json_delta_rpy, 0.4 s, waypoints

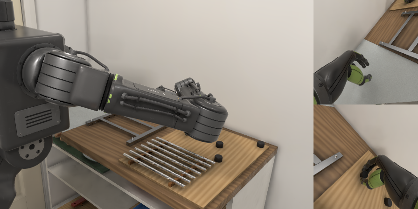R 580 -184 23, 0 -1 -100, 97 25 0, 17, tips 15 30 124, 24 62 125, 6 62 125, -10 40 64, -21 39 58. L 473 306 102, -1 -1 -100, -93 38 0, 28, tips 15 -25 125, 24 -68 126, 6 -69 126, -10 -40 66, -21 -39 59. Base. Camera -285 -731 524, 72 59 -37, 65 -76 4

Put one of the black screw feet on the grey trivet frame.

{"right": {"position": {"x": -0.2, "y": 0.5, "z": 5.9}, "rotation": {"roll": 0.0, "pitch": -0.1, "yaw": 0.0}, "grip": 0.03, "thumb": {"thumb_x": 0.9, "thumb_y": 13.4, "thumb_z": -3.4}, "index": {"index_x": -0.9, "index_y": -8.9, "index_z": -2.9}, "middle": {"middle_x": 0.2, "middle_y": -6.4, "middle_z": -2.5}, "ring": {"ring_x": 0.1, "ring_y": -0.1, "ring_z": -4.8}, "little": {"little_x": 0.6, "little_y": 0.0, "little_z": -2.8}}, "left": {"position": {"x": 0.0, "y": -0.1, "z": 0.1}, "thumb": {"thumb_x": 0.0, "thumb_y": -0.2, "thumb_z": -0.2}, "index": {"index_x": 0.1, "index_y": -0.7, "index_z": 0.1}, "middle": {"middle_x": 0.3, "middle_y": -0.4, "middle_z": -0.4}, "ring": {"ring_x": 0.0, "ring_y": 0.0, "ring_z": -0.2}, "little": {"little_x": 0.4, "little_y": -0.1, "little_z": -0.2}}, "base": {"forward": 0.0, "left": -0.2, "turn_left": 0.0}}
